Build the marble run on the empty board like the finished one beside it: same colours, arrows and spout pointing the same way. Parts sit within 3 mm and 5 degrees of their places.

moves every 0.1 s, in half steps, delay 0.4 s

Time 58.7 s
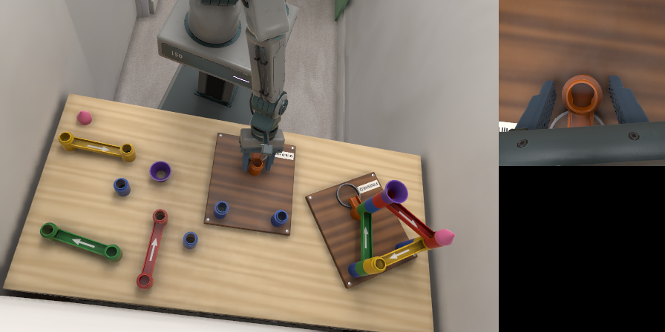C566 R547741350503592461400500491055e521603391

R429502412494496500500
R431508412492496500500
R431508412492496500500
R431508412492496500500
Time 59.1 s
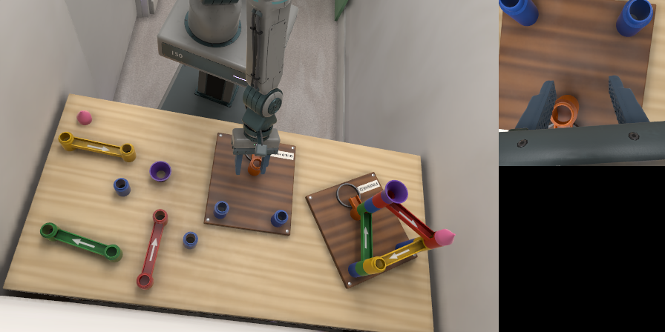C566 R539728339504591459401500489055e522596402

R433508414492496500500
R433508414492496498500
R435506418494496498500
R446504433494496500500
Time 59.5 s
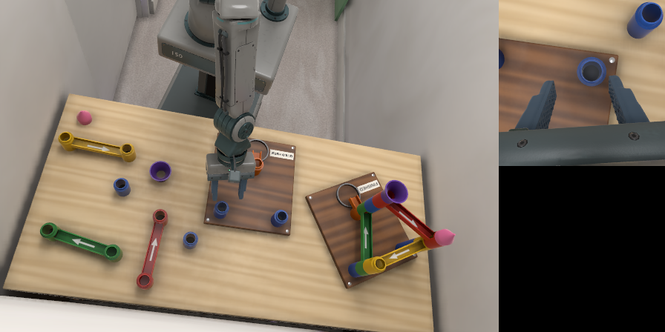C566 R524729321506589455401499487055e511601393

R463504452
R479502477
hold
R500498500
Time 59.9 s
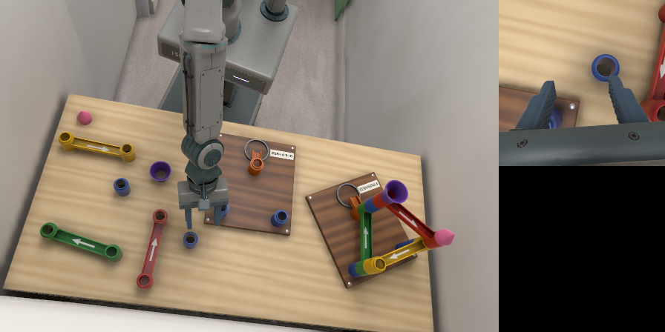C566 R510731303508587451401500484055e501608385

hold
R500502498
R502520498
R502542496500498498500
